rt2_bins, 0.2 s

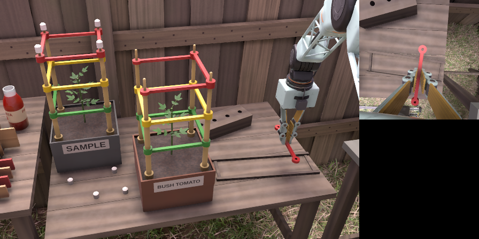R 249 -962 136, 0 -2 -100, -90 -44 1, 10. Base. Camera 289 210 1000, 26 -77 -58, -95 -32 1

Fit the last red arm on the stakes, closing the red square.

0 149 138 158 128 128 128 255 128 128 128
